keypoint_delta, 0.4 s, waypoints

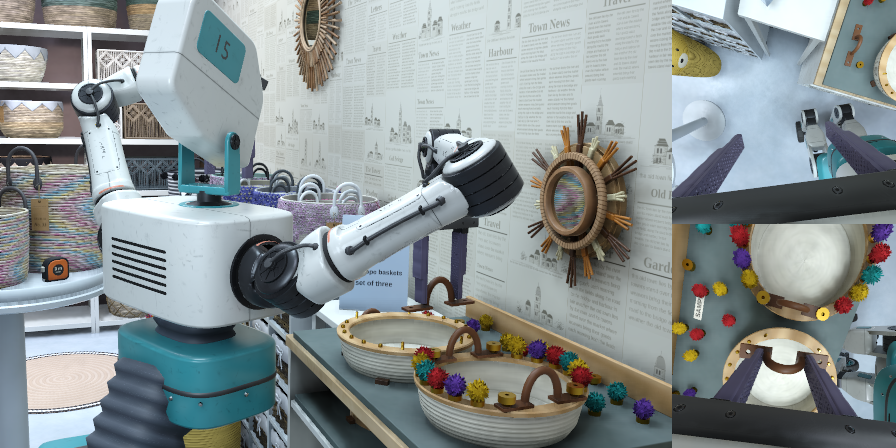R 187 301 1262, 1 100 1, -88 1 -47, 65. L -238 118 1624, 0 100 0, 70 0 -71, 128. Base. Camera 1274, 0 14 99, 100 -2 0

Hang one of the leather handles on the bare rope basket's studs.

R491538484493501485502499511 L500500500500501501500501501 B500500500
